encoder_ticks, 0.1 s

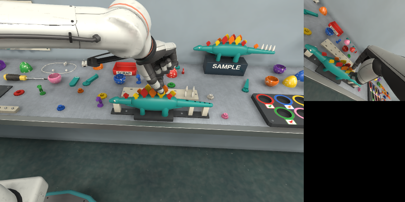R joints 77 3 95 23 60 -102, 304 -555 147, 2 -34 -94, 97 -23 11, 3, tips 21 50 176, 22 85 178, 9 64 94, -14 59 84, -32 57 76. Torso joints 261. Base. Camera -174 -465 491, 75 -10 -65, -12 -99 1
2926,2079,3131,2309,2734,887,3,21,50,176,22,85,178,9,64,94,-14,59,84,-32,57,76,261,0,0,2048

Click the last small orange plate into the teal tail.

2898,2116,3060,2271,2745,938,1,21,49,176,22,83,178,9,60,101,-14,58,89,-30,57,80,261,0,0,2048
